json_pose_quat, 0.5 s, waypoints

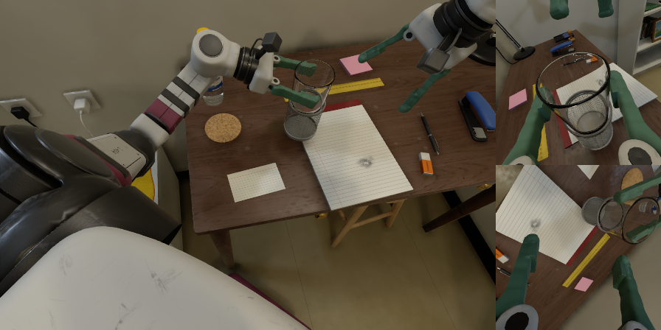R 555 46 254, -4 34 -94, 28 91 32, 100. L 525 175 197, 48 -82 -30, -86 -51 0, 77. Camera 106 38 604, 41 28 -87, 57 -82 0
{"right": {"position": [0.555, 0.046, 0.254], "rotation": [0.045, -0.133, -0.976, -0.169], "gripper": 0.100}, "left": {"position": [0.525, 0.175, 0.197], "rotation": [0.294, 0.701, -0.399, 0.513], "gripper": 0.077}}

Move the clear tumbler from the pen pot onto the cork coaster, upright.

{"right": {"position": [0.563, 0.040, 0.229], "rotation": [0.109, -0.245, -0.917, -0.296]}, "left": {"position": [0.524, 0.127, 0.202], "rotation": [0.331, 0.671, -0.447, 0.490], "gripper": 0.060}}
